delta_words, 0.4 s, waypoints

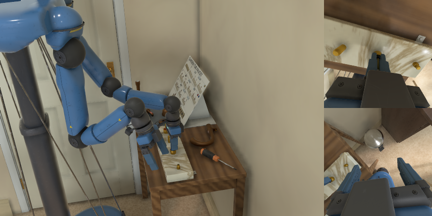R -53 789 1086, 35 93 -14, -38 0 -93, 94. L 6 933 1374, 0 100 0, 24 0 -97, 9. Base. Camera 1009, -3 47 88, 100 6 0

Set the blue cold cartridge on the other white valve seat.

R left 1 down 1 tipleft 1 L left 1 away 1 cw 1 open 10 B499500500
